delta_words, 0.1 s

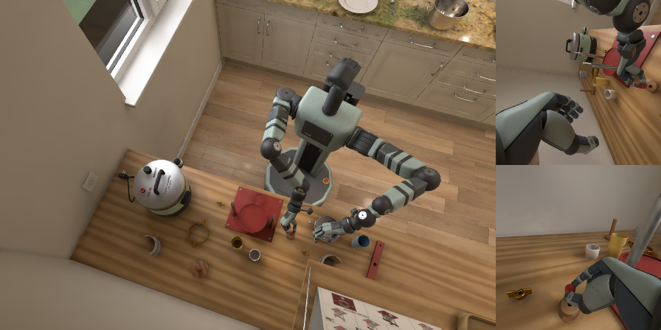R 208 1461 240, 31 73 -61, -89 0 -45, 5, tips 13 26 104, 13 49 105, 6 37 54, -8 34 49. L 304 1242 180, -24 85 -48, 97 16 -20, 44, tips 13 -10 104, 18 -67 105, 3 -67 105, -10 -68 102. Base. Camera 1527, 0 93 38, 100 0 0

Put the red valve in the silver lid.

R right 8 up 45 away 3 tipaway 1 tipright 1 close 5t503526489i505476488m500501498r500501499 L right 0 tipaway 0 close 1t500500500i500500500m500500500r500500500 B500500500
